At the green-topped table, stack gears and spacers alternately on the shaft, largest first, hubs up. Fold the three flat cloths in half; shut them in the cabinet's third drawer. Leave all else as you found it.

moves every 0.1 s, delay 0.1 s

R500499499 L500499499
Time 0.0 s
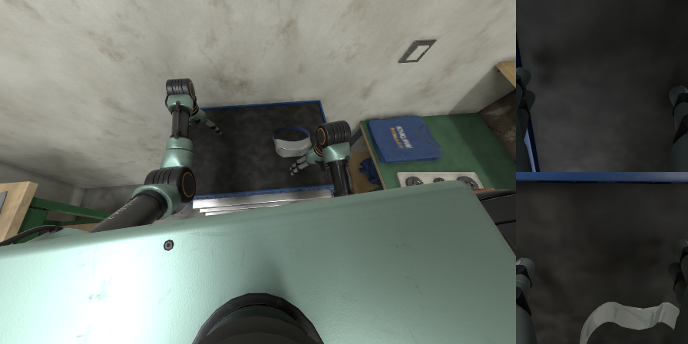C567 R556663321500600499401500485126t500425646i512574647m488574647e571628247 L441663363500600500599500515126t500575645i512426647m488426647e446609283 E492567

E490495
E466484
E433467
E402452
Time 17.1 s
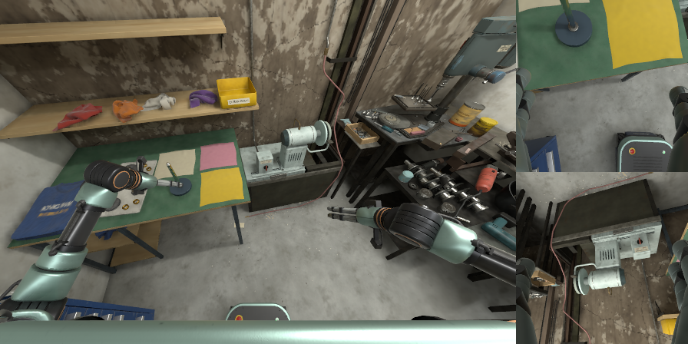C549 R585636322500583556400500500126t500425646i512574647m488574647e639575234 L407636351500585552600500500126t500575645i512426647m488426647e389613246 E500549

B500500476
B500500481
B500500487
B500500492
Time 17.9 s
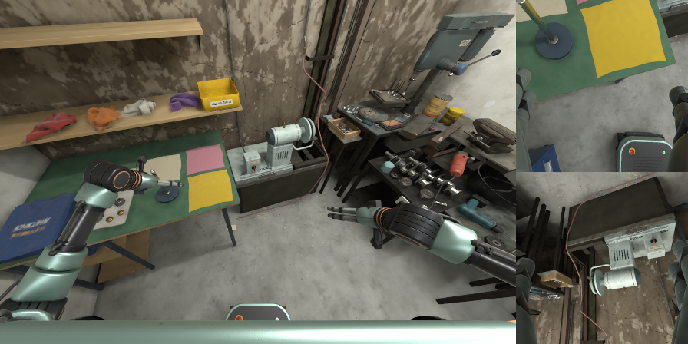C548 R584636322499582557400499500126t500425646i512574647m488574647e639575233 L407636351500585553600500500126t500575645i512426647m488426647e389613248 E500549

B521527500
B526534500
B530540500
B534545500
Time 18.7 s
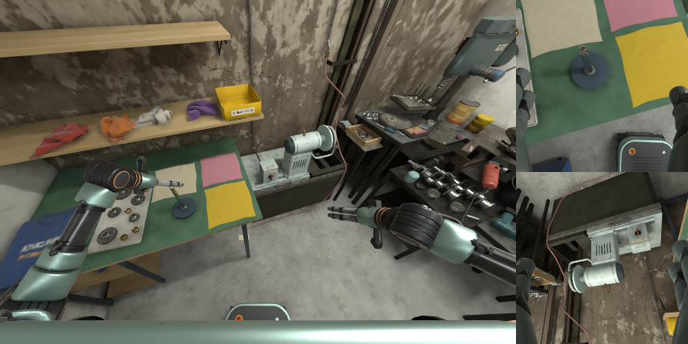C549 R585636322500583556400500500126t500425646i512574647m488574647e643575230 L407636351500585552600500500126t500575645i512426647m488426647e392613245 E500549

B541554499
B539552500
B538550500
B535545500
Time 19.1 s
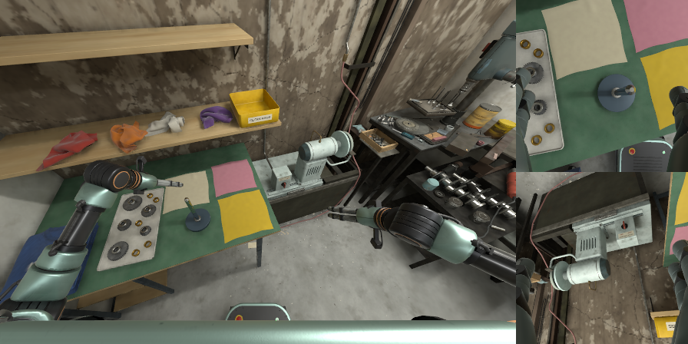C549 R585636322500583556400500500126t500425646i512574647m488574647e643575230 L407636351500585552600500500126t500575645i512426647m488426647e392613245 E500549

B531541500
B527536500
B523530500
B518523500
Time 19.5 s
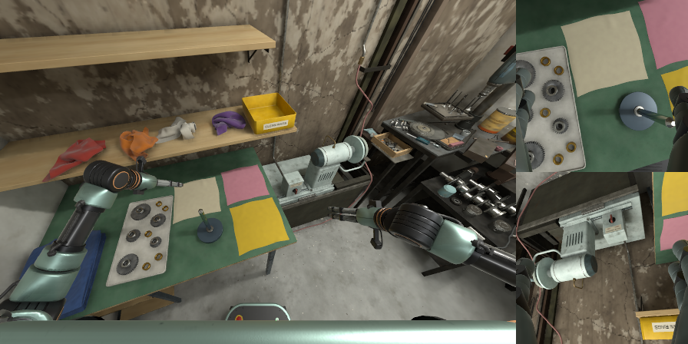C549 R585636321500583556400500500126t500425646i512574647m488574647e642575231 L407636351500585552600500500126t500575645i512426647m488426647e392613245 E500549

B513517500
B507509500
hold
hold
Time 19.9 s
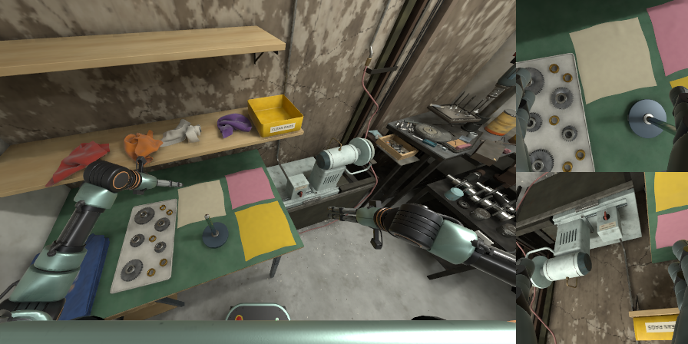C549 R585636321500583556400500500126t500425646i512574647m488574647e641574232 L408637350500585552600500500126t500575645i512426647m488426647e390612246 E500549

hold
hold
hold
hold
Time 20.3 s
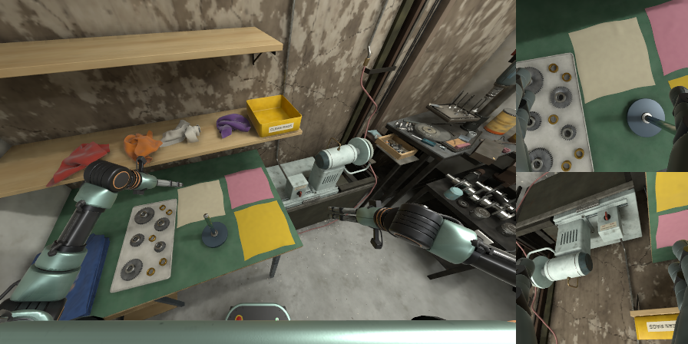C548 R584636322499582557400500500126t500425646i512574647m488574647e639575233 L407636351500585552600500500126t500575645i512426647m488426647e389613248 E500549

hold
hold
hold
hold
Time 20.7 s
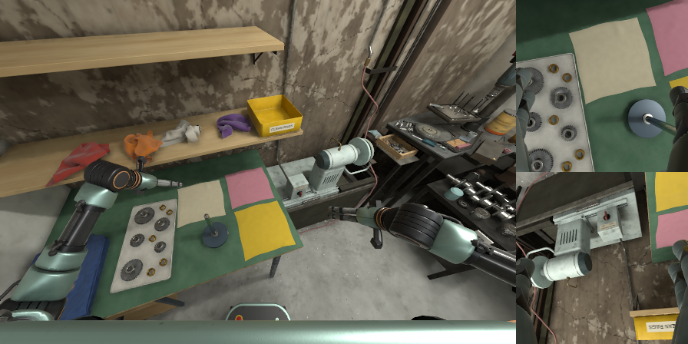C549 R585636322500583556400500500126t500425646i512574647m488574647e640575232 L407636351500585552600500500126t500575645i512426647m488426647e390613247 E500549

E507502
E529508
E557515
E578520
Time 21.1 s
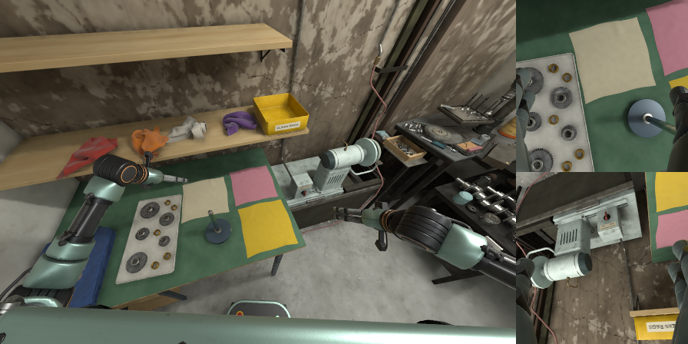C550 R590636317503583556400500506126t500425646i512574647m488574647e639574224 L415636357503585552600500494126t500575645i512426647m488426647e391612255 E504550

E580520
E558514
hold
hold
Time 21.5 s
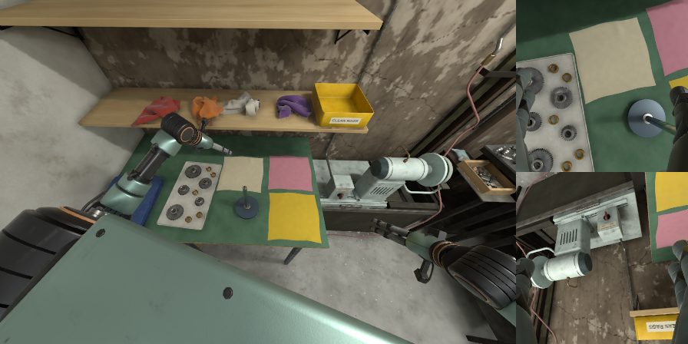C554 R612635287520583553407500536126t500425646i512574647m488574647e631573184 L458634379519585549593500464126t500575645i512426647m488426647e403611289 E521554

hold
hold
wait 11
L496503497501506504500
L493508496502512508500
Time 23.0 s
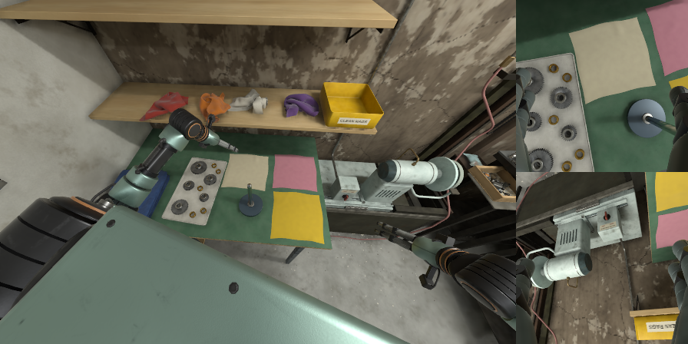C554 R614634284522583552408500539126t500425646i512574647m488574647e630573180 L461634380520585548592500461126t500575645i512426647m488426647e405611291 E523554

L491509495502513510500
L491509495502513510500
L492509495501513510500
L492510495501514510500
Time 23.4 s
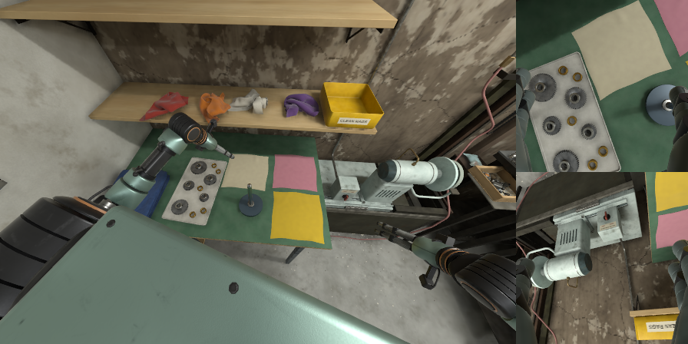C554 R614634284522583552408500539126t500425646i512574647m488574647e630573180 L458638378517586547582513445126t500575645i512426647m488426647e403610289 E523554

L492510495502514509500
L491509495502513509500
L491508495502513509500
L492509495502513510500
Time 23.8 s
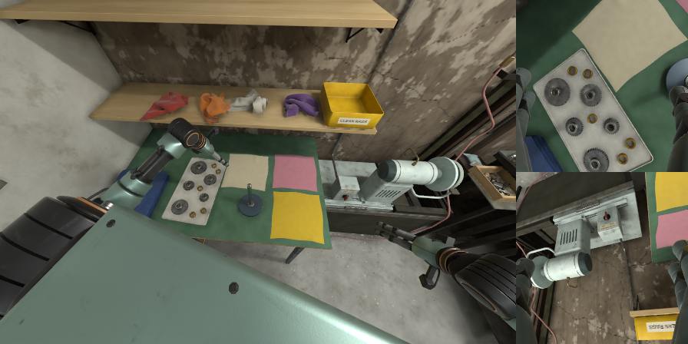C554 R614635284522583552408500539126t500425646i512574647m488574647e630573180 L455643376514588546566526430126t500575645i512426647m488426647e401610287 E523554

L492510495502513510500
L492510495502513510500
L492509495502514510500
L492509495501514510500
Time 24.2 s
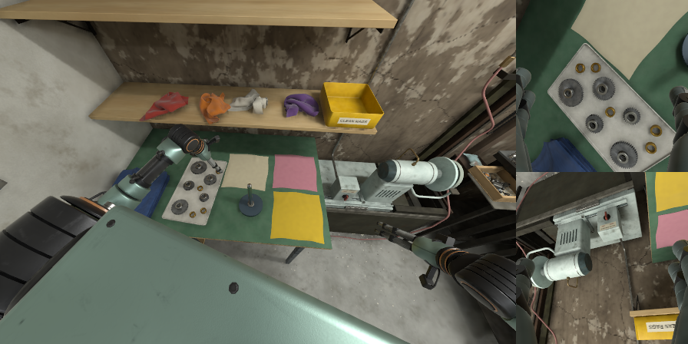C554 R614634284522583552408500539126t500425646i512574647m488574647e630573180 L451648375510588546546537419126t500575645i512426647m488426647e399610284 E523554

L491509495501513510500
L492509495502513509500
L492509495502513509500
L492509495502513510500
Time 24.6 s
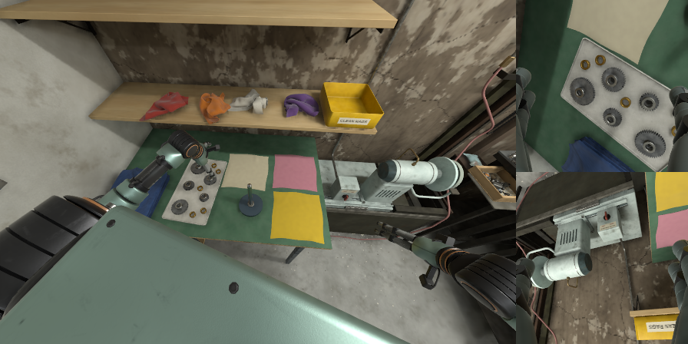C554 R614634284522583552408500539126t500425646i512574647m488574647e630573180 L448652373507588546522544413126t500575645i512426647m488426647e398610282 E523554

L491510495502513510500
L492509495502512508500
L495505496501508505500
hold
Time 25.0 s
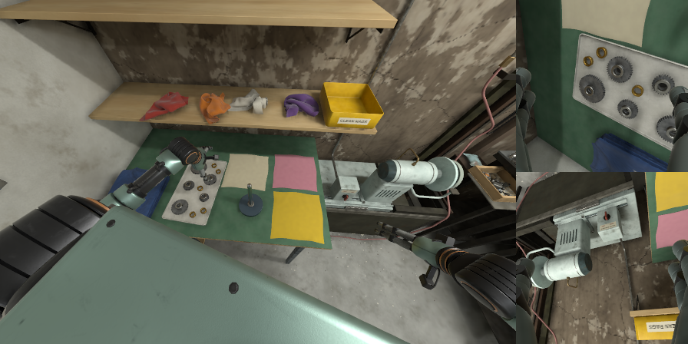C554 R614634284522583552408500539126t500425646i512574647m488574647e630573180 L444657371503588548498548412126t500575645i512426647m488426647e396609278 E523554

hold
hold
hold
L500499500
hold
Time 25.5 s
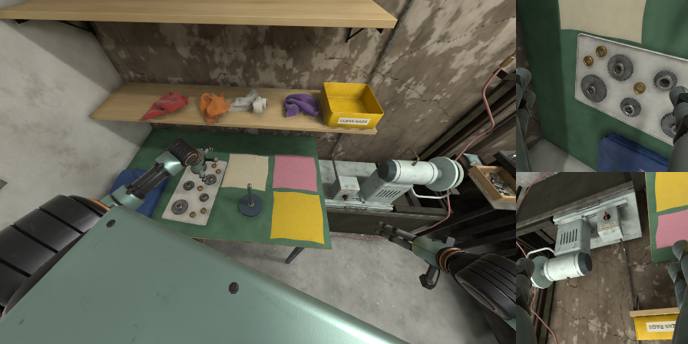C554 R614634284522583552408500539126t500425646i512574647m488574647e630573180 L444657371503588548495548412126t500575645i512426647m488426647e396609278 E523554

hold
L500499499
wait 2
R500501499e500502500 L499501499
R500506499e500508500 L499506499e501508500
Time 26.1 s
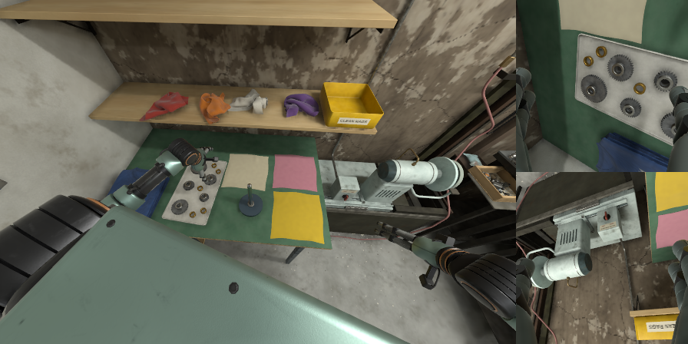C554 R614634284522583552408500539126t500425646i512574647m488574647e630573181 L444657371503588548495548412126t500575645i512426647m488426647e396610278 E523554

R499513499e500515500 L500513499e501516500
R499520499e497526498 L500520499e502522500
R500525499e491541494 L499525499e503524498
R500523499e491539495 L499524499e503523498
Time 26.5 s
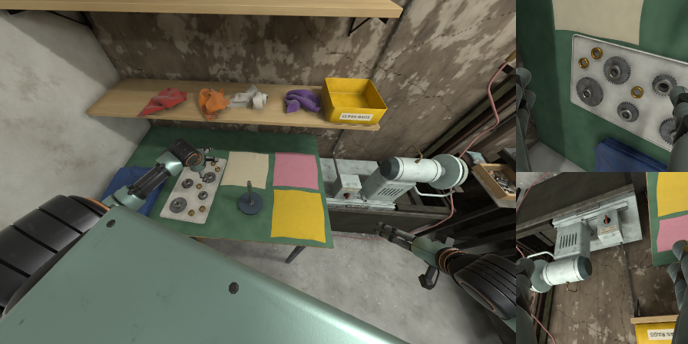C554 R614635284521583552408500539126t500425646i512574647m488574647e629573180 L444658371503588548495548412126t500575645i512426647m488426647e397609278 E523554

R499519499e497526498 L499519499e502521500
R499519499e498523499 L500518499e501521500
R500519499e501519500 L500518499e501521501
R500519499e500520500 L499519499e501521500
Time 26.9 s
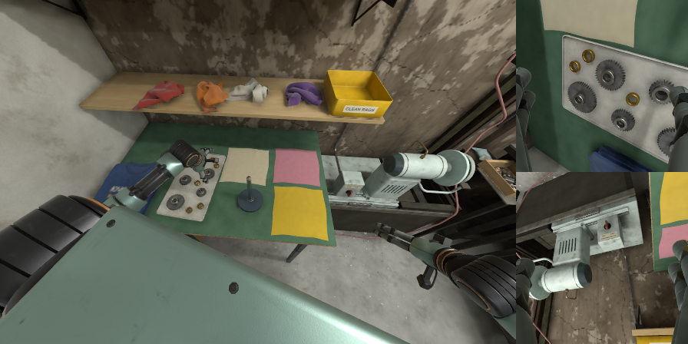C554 R614636284521583552408500539126t500425646i512574647m488574647e627579179 L444659371503588548495548412126t500575645i512426647m488426647e397610278 E523554

R499518499e501518501 L499518499e500520501
R500518499e503516501 L499518499e500521501
R500515499e508504505 L500515499e499518502
R499509499e510494506 L500510499e498513502
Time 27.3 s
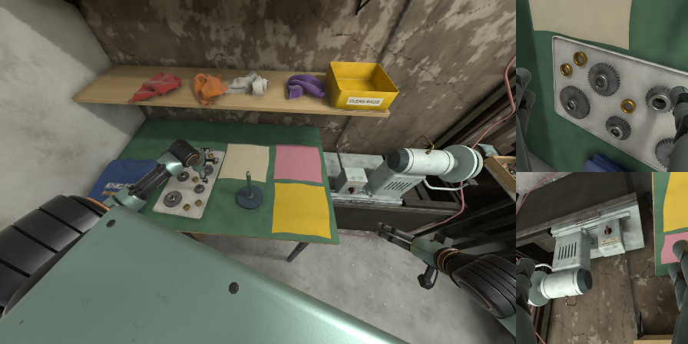C554 R614636284522583552408500539126t500425646i512574647m488574647e627577179 L444658371503588548495548412126t500575645i512426647m488426647e397609278 E523554

R499502499
hold
L499499499
hold
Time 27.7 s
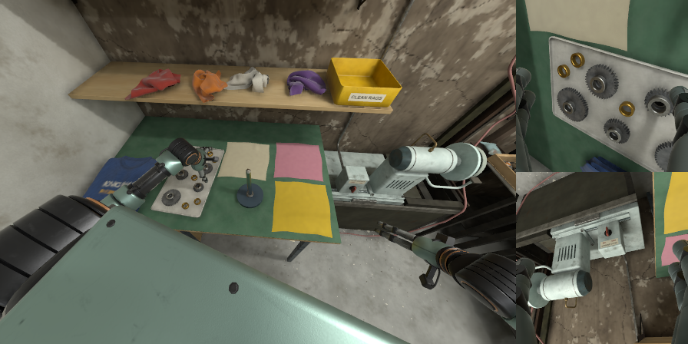C554 R614634284522583552408500539126t500425646i512574647m488574647e630573180 L444657371503588548495548412126t500575645i512426647m488426647e396610278 E523554

hold
L495501501500506504500
L490501502499512508500
L488501502499514510500
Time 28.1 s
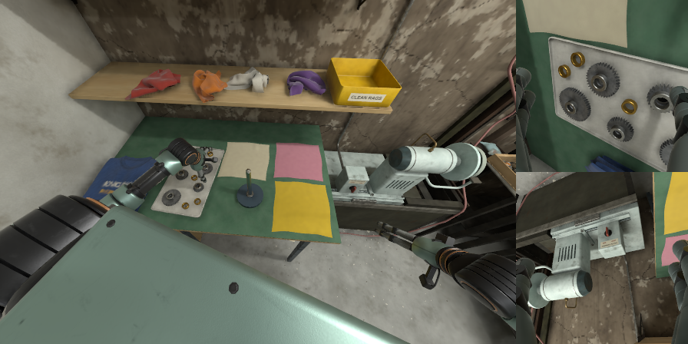C554 R614635284522583552408500539126t500425646i512574647m488574647e630573180 L443657372502588547487547413126t500575645i512426647m488426647e396609278 E523554

L487501502499514510500
L488502502499514509500
L488502502499514509500
L488501502499514509500
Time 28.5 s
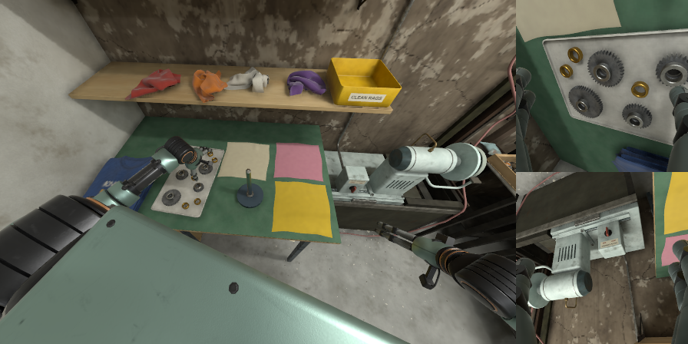C554 R614634284522583552408500539126t500425646i512574647m488574647e630573180 L437658373500589546462542418126t500575645i512426647m488426647e394606280 E523554

L488501502499514509500
L488502503499514509500
L488502503500514510500
L488501502500514510500
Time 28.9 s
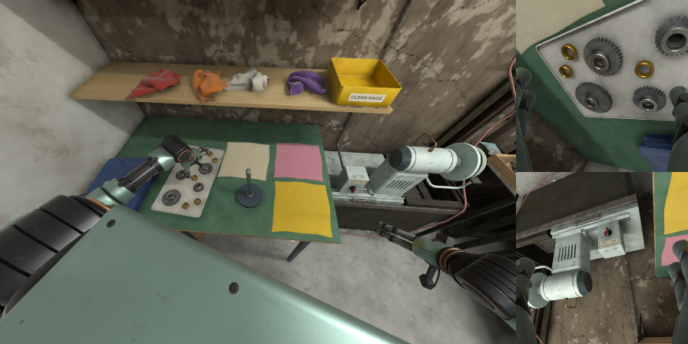C554 R614634284522583552408500539126t500425646i512574647m488574647e630573180 L432659374497589545440534428126t500575645i512426647m488426647e392604281 E523554

L488501501499514509500
L488501502499514509500
L489501503499514509500
L489502502499514509500
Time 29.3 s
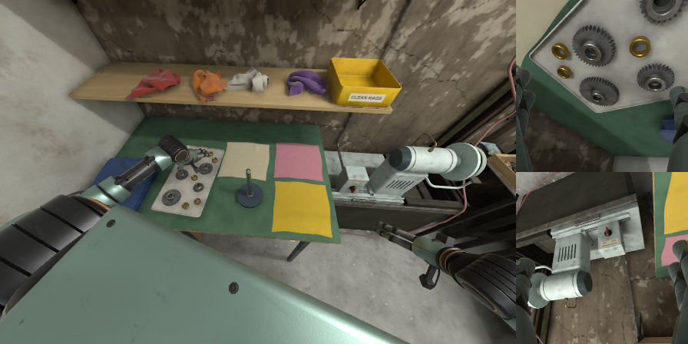C554 R614634284522583552408500539126t500425646i512574647m488574647e630573180 L427660376494589545421523443126t500575645i512426647m488426647e390602281 E523554

L488502502499514509500
L488501502499514510500
L488501502500514509500
L488501502500514509500
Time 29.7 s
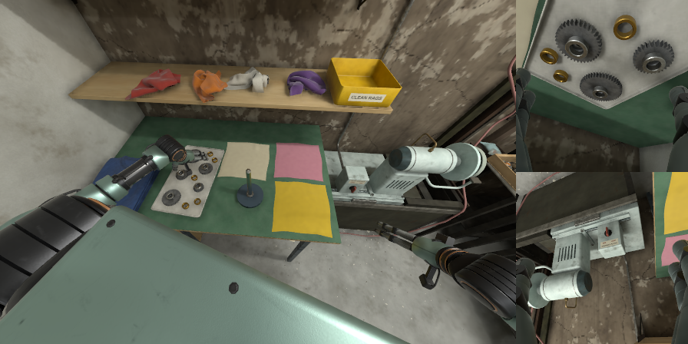C554 R614635284522583552408500539126t500425646i512574647m488574647e630573180 L422661377491589545408510462126t500575645i512426647m488426647e389600282 E523554

L489501502499513509500
L494500501499508506500
L498500500
hold
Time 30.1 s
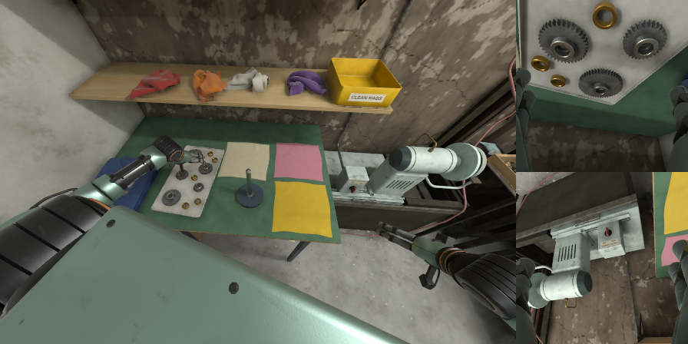C554 R614634284522583552408500539126t500425646i512574647m488574647e630573180 L418662378488588546403499476126t500575645i512426647m488426647e388599282 E523554

hold
L497504510502496499500t500496500i500504500m500504500
L494510522503492499500t500490500i500509500m500509500
L494513527502491499500t500491503i500507502m500507502
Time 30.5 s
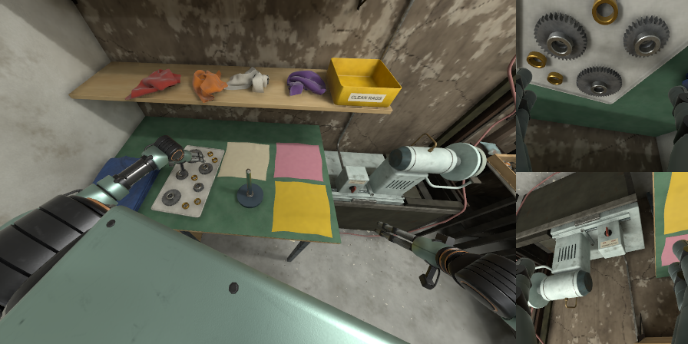C554 R614634284522582552408500539126t500425646i512574647m488574647e630573181 L417664382487588547404501472126t500573646i512428647m488428647e390601282 E523554

L495512527502492499500t500499500i500501500m500501500
L495511526503492499500t500499499i500504499m500504499
L494511525503491500500t500500498i500502499m500502499
L493512526503491500500t500498499i500503499m500503499
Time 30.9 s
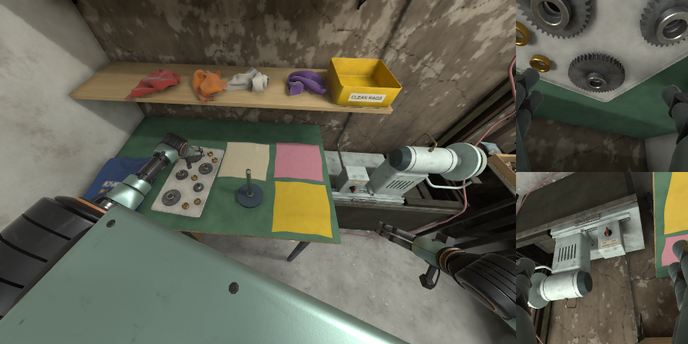C554 R614635284522583552408500539126t500425646i512574647m488574647e630573180 L414669394482586547408503460115t500567646i512435647m488435647e403611288 E523554

L494512526503491499500t500494501i500504501m500504501
L494512526503491499500t500481503i500515502m500515502
L495511524503492500500t500497501i500503501m500503501
L497506514502495500500t500490501i500508501m500508501
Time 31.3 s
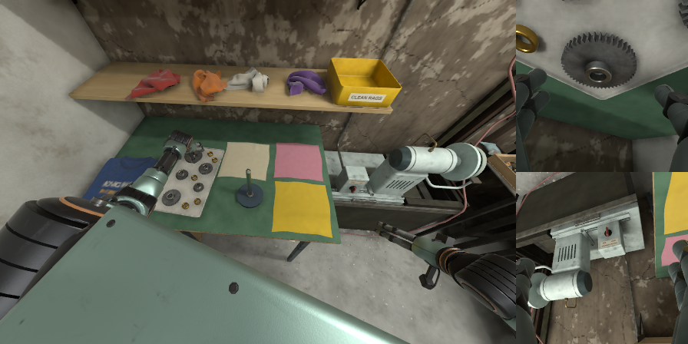C554 R614635284522583552408500539126t500425646i512574647m488574647e630573180 L412675405477585547415506448095t500556648i512444648m488444648e415613298 E523554

Lt500509497i500492498m500492498
L499498499t500507498
hold
hold
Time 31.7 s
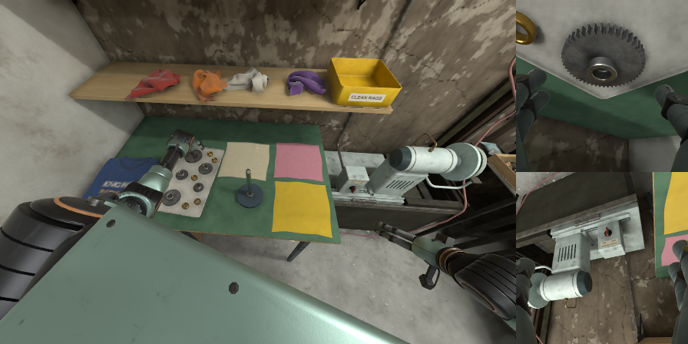C554 R614635284522583552408500539126t500425646i512574647m488574647e630573180 L411676408476584548416506446106t500562646i512439647m488439647e419613302 E523554

Li500499500m500499500
hold
Lt500502500i500499500m500494500
hold
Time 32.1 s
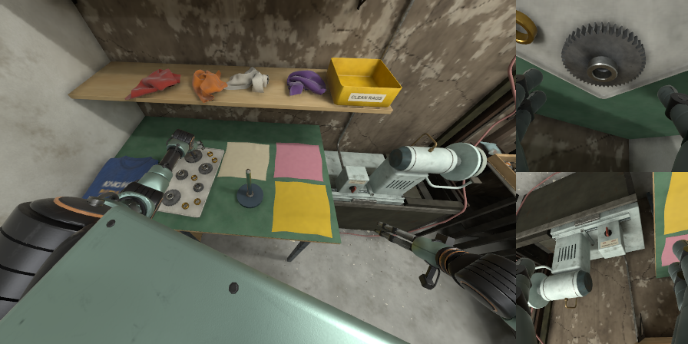C554 R614635284522583552408500539126t500425646i512574647m488574647e630573180 L411676408476584548416506446110t500564646i512437646m488437647e419613302 E523554

hold
hold
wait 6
L498505503
L496511507
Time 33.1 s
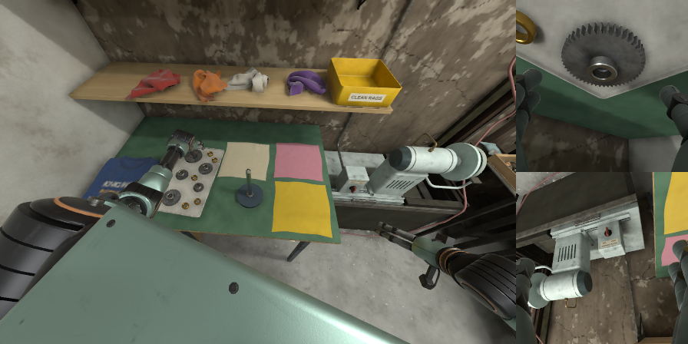C554 R614635284522583552408500539126t500425646i512574647m488574647e630573180 L411676408476584548416506446114t500565646i512437646m488431646e419613302 E523554

L495512509499500500500
L495512508
L497510504
L499506500
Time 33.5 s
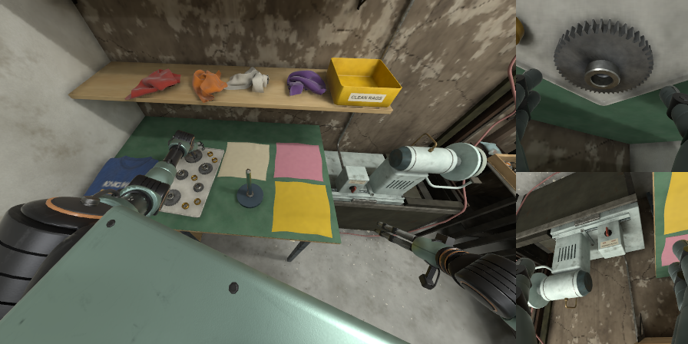C554 R614635284522583552408500539126t500425646i512574647m488574647e630573180 L409682412476585547416506446114t500565646i512437646m488431646e424611308 E523554

L500505499
L500505499
L500505499
L500506499
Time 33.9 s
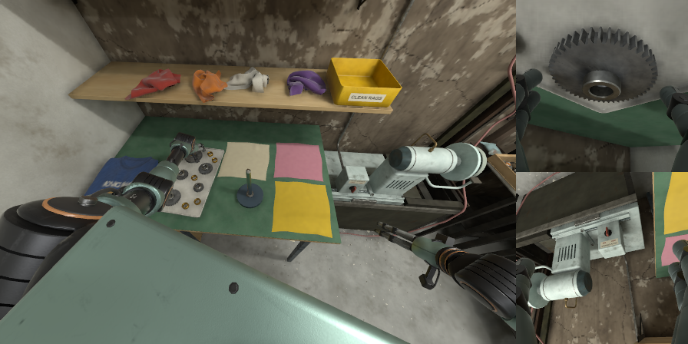C554 R614635284522582552408500539126t500425646i512574647m488574647e630573180 L409685412475585547416506446114t500565646i512437646m488431646e426610309 E523554

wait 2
Lt500499500
hold
Li500509500
Lt500497500i500520502
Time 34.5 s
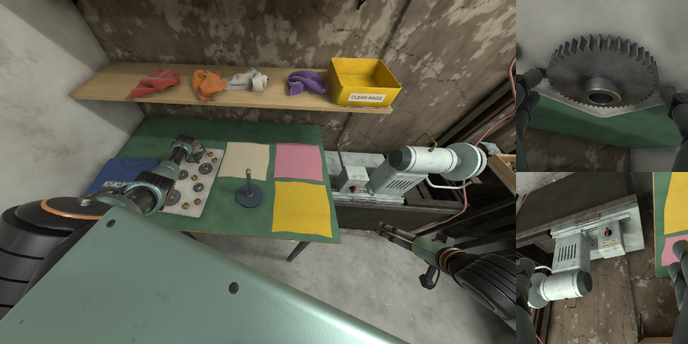C554 R614635284522583552408500539126t500425646i512574647m488574647e630573180 L409687412475585547416505446114t500566645i512437646m488431646e427610310 E523554

Lt500486502i500520502
Lt500486502i500520500
Li500523499
L498501498i500523499
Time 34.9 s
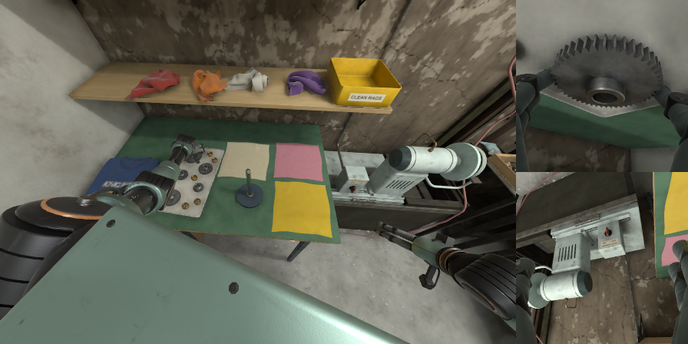C554 R614635284522583552408500539126t500425646i512574647m488574647e629573180 L409686412475585547416506446102t500559646i512449648m488431646e427610310 E523554

Li500523499
Li500523499
hold
Lt500491501
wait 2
L497497498
L497493498
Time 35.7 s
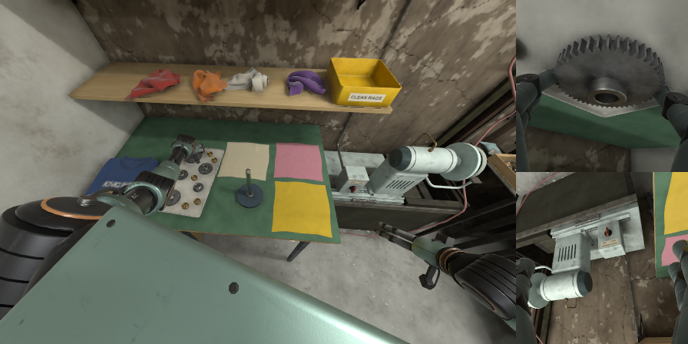C554 R614635284521583552408500539126t500425646i512574647m488574647e629573180 L409686412476585547416506446102t500560646i512451648m488431646e427610310 E523554

L498490499
L500486500
L501484498
L501484496i500510498
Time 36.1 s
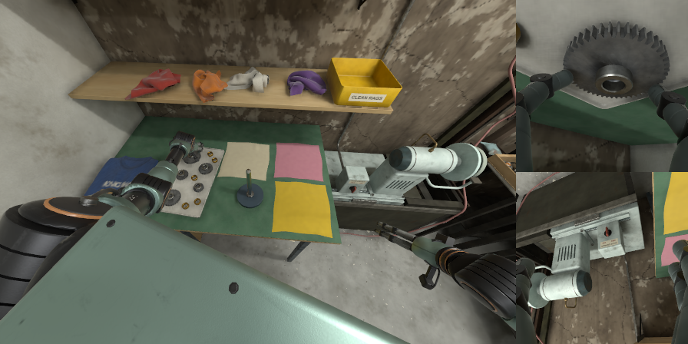C554 R614634284522583552408500539126t500425646i512574647m488574647e630573180 L409682412475585547416506446086t500553647i512468647m488431646e425611308 E523554

L501483497i500504499
L501483497
L501483497
L502483498
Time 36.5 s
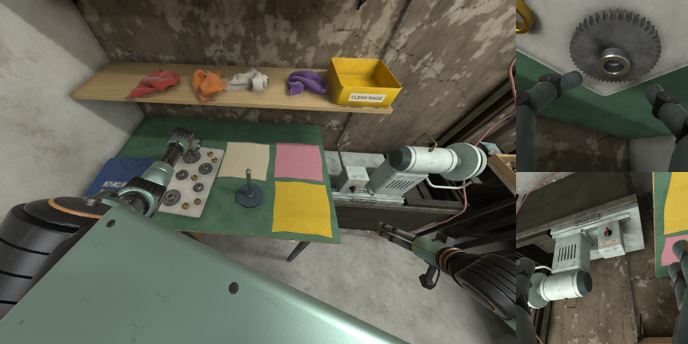C554 R614635284522583552408500539126t500425646i512574647m488574647e630573180 L410675411475585547416506446081t500551647i512474646m488431646e421611305 E523554

L501490498
L500496498
hold
hold
hold
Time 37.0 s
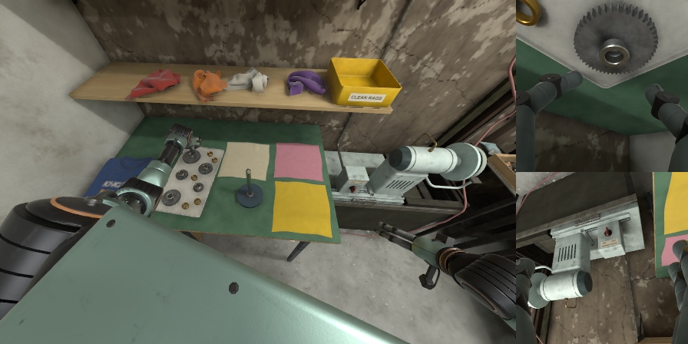C554 R614635284522583552408500539126t500425646i512574647m488574647e630573180 L410672411475585547416506446081t500551647i512474646m488431646e419611304 E523554

L497499498 B500500499
L494499496 B501500496
L491499493500499500500 B502501493
L487499491500498500500 B502501490
L483499488500497500500 B502502488
